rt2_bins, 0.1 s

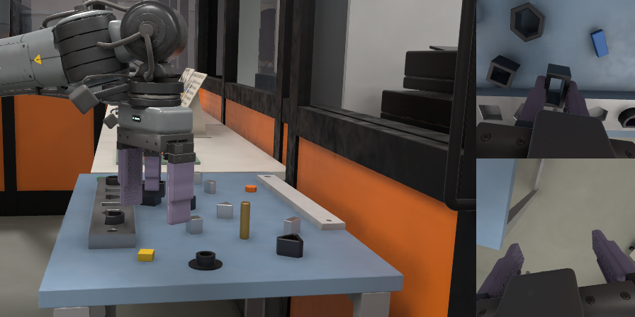R 330 -376 152, 0 0 -100, 51 -86 0, 94. L 356 132 68, 0 0 -100, -16 -99 0, 28. Base. Camera 290 -1086 333, 20 97 -17, 98 -19 3

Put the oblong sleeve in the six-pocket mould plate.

0 128 128 128 128 128 128 0 110 125 128 128 128 137 207 128 128 128
